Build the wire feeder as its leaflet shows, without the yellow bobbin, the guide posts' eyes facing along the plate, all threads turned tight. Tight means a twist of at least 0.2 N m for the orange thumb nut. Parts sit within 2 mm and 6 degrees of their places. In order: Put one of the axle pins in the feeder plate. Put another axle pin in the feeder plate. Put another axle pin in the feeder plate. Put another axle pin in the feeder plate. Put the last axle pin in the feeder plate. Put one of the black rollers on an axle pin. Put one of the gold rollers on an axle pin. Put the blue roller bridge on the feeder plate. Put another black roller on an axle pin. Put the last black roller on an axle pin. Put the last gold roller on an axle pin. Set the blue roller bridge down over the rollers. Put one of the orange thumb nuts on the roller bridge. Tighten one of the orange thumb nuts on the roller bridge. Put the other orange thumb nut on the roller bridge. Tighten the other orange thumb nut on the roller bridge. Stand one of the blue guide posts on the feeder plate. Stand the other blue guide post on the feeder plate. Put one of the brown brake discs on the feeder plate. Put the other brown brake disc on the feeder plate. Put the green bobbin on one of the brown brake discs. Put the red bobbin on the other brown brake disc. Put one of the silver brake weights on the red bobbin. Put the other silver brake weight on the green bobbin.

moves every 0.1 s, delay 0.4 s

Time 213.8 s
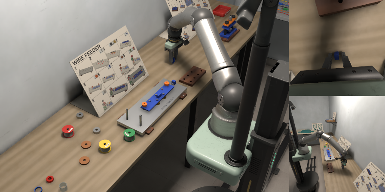C539 R545796695500600500435500424030e567692620

hold
hold
hold
R500491499
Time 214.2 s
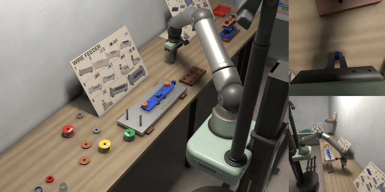C539 R545796695500600500435500424013e567692620

R499481497
R495473485
R490472472500499500500
R485478460
R483490453499499500500
R482496450499498500500
